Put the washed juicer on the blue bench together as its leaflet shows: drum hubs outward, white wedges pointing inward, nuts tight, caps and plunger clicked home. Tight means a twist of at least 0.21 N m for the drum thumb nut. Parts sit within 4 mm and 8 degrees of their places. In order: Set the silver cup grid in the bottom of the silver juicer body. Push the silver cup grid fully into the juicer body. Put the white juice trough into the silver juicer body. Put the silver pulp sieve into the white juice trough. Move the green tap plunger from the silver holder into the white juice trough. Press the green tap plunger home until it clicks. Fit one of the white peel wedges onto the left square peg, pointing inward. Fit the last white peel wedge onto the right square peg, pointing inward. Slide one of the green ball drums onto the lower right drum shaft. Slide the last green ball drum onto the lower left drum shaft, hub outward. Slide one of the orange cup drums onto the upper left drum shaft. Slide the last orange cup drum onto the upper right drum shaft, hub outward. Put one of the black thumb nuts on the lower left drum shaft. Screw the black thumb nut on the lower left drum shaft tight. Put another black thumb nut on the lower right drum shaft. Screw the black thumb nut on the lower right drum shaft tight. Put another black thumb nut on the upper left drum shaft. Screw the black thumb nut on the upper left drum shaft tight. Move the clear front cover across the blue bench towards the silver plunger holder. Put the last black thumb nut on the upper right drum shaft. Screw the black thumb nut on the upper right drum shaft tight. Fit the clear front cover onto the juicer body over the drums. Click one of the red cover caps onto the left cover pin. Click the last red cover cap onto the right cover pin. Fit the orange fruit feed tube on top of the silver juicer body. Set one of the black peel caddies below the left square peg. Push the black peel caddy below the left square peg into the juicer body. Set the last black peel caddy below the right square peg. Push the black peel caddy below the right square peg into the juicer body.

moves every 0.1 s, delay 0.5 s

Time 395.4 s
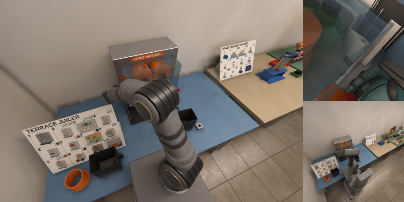C551 R454624385484495599512599507021t514521605i518555605m503555606e503557293

R506499487t500501500
R507499484
R506499486
R504500492
hold
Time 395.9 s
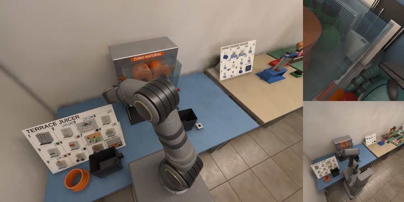C551 R454625385484495599512599507028t513518605i518559605m504560606e503557293

hold
R501500500
hold
R502499498t499497500i500503501m500502500
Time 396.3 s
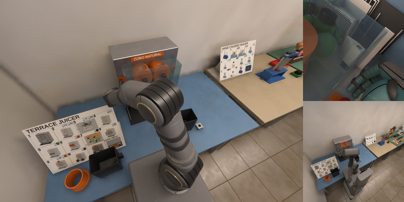C551 R456624381484495599512599507028t513519605i518559605m504560606e505555291

R504497489498499500500t499495500i500506501m500505500
R507495477497498501500i500505500
R510491466496498503500t500497500
R512488459495499504500
R515484455495500506500
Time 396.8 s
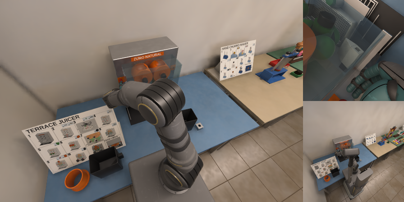C551 R456624380484495599512599507028t513519605i518559605m504560606e505555290

R518481452494502509500
R523479451493507515500
R526478454492512520500
R520484468494511517500
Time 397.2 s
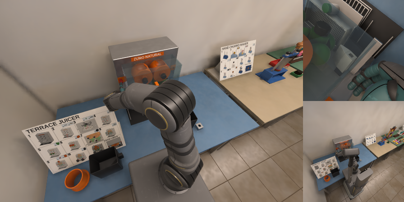C551 R459623372483498598511599504037t512515605i518564605m504564606e509552286

R512491483
hold
hold
hold
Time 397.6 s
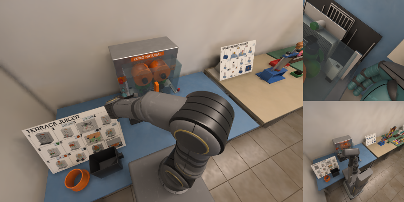C551 R465617356486503599499600497038t513514605i518565605m504565606e521548274

hold
R500500501 B500497500
B499490500
B497479500
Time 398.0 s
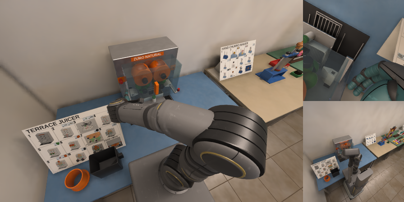C551 R469614350493506600486599494038t513514605i518565605m504565606e530548267

B496468500
B495458500
B495450500
B494443500
B493438500
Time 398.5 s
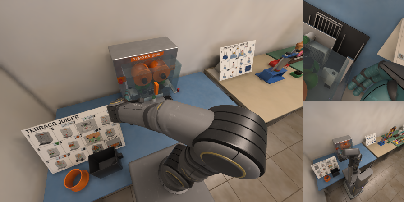C551 R469614350493506600487599494038t513514605i518565605m504565606e531548267

B492435499
B492434499
B493435500
B493438500
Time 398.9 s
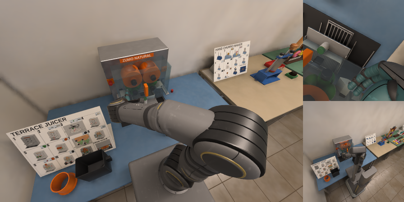C551 R469614350494506600486599494038t513514605i518565605m504565606e531548267

B494443500
B494450500
B495458500
B496467500
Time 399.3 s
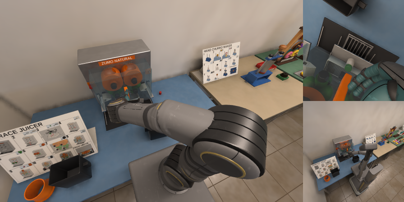C551 R469614350493506600486599494038t513514605i518565605m504565606e530548267

B498478500
B499489500
hold
hold
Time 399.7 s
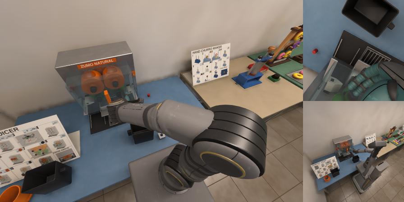C551 R469614350493506600486599494038t513514605i518565605m504565606e530548266

hold
hold
R509496494497507509500
R517491487494514518500
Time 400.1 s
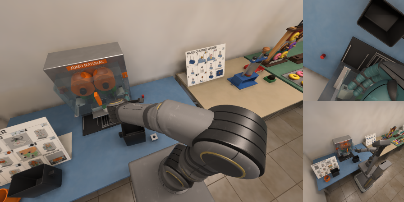C551 R469614350493506600486599493038t513514605i518565605m504565606e529548266

R523489484492519526500
R525491488491522528500
R523494495490523528500
R522497501490523528500
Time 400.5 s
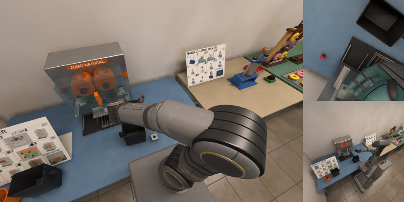C551 R469614350493506600486599494038t513514605i518565605m504565606e530548267

R519500507490523528500
R517503513490523528500
R514507519490523528500
R511511525490524527500
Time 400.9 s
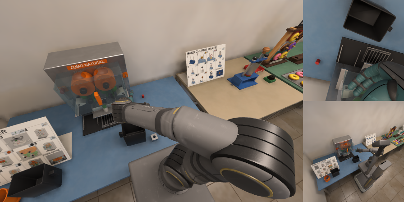C551 R475611345509513599462592491038t513514605i518565605m504565606e538550261

R507516531490524527500
R504521537489524526500
R499528544489524526500
R496534550489524526500
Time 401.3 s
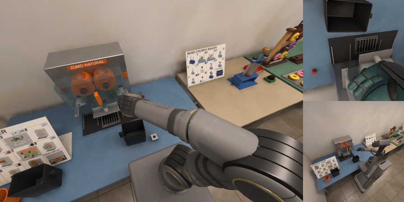C551 R482612346527530591433574496038t513514605i518565605m504565606e541551258

R492541554490523524500
R491545555491522522500
R490548555492520520500
R491550555492518518500
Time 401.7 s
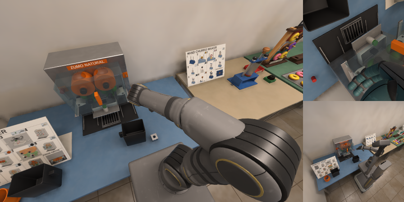C551 R486617355538551577414551509038t513514605i518565605m504565606e536549262

R492553555493516517500
R493555555493515516500
R495557554494514514500
R496559553495512512500
